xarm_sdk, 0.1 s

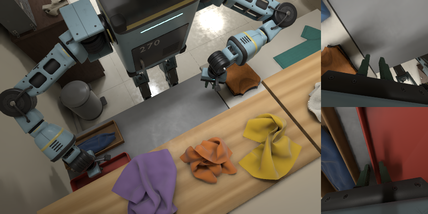R 356 -509 48, 0 0 -100, 100 -1 0, 25. L 283 171 130, 0 0 -100, -65 -76 0, 26. Base. Camera 610 -234 1045, -35 13 -93, 47 88 -6
right.set_servo_cartesian([356.0, -508.6, 48.1, 179.9, 0.1, 89.5])
right.set_gripper_position(192)
left.set_servo_cartesian([282.8, 170.8, 130.5, -179.9, 0.0, -40.5])
left.set_gripper_position(199)
base.move(0.0, 0.0, 0.0)

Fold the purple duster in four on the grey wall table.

right.set_servo_cartesian([356.2, -508.7, 48.1, 179.9, 0.1, 89.5])
right.set_gripper_position(236)
left.set_servo_cartesian([282.6, 171.0, 130.7, -179.9, 0.0, -40.5])
base.move(0.1, 0.0, 0.0)
